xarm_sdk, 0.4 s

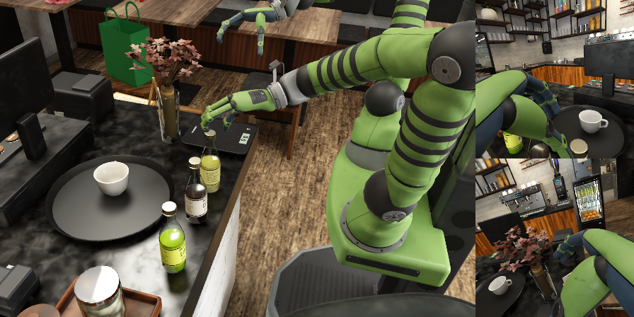R 529 -153 301, 22 74 -64, 98 -18 13, 118, tips 15 -28 141, 23 110 144, 6 110 144. L 495 193 229, 63 2 -78, -51 -75 -43, 58, tips 15 -4 146, 23 -77 144, 6 -78 143. Camera 259 990 772, 17 -77 -61, -97 -25 4
right.set_servo_cartesian([528.5, -152.9, 301.3, 168.7, -49.2, 88.2])
right.set_gripper_position(850)
right.move_thumb(15.1, -27.7, 140.8)
right.move_index(23.2, 110.2, 143.8)
right.move_middle(6.2, 110.4, 143.8)
left.set_servo_cartesian([494.9, 193.1, 229.0, -151.2, -27.3, -48.3])
left.set_gripper_position(421)
left.move_thumb(14.9, -4.0, 145.6)
left.move_index(23.0, -77.1, 143.8)
left.move_middle(6.4, -77.8, 143.5)

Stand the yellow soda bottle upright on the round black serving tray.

right.set_servo_cartesian([529.6, -152.6, 300.9, 168.7, -49.1, 88.2])
left.set_servo_cartesian([514.3, 172.7, 172.5, -151.2, -27.4, -48.3])
left.set_gripper_position(423)
left.move_thumb(15.0, -3.7, 145.6)
left.move_index(23.1, -77.2, 144.2)
left.move_middle(6.5, -77.8, 143.5)
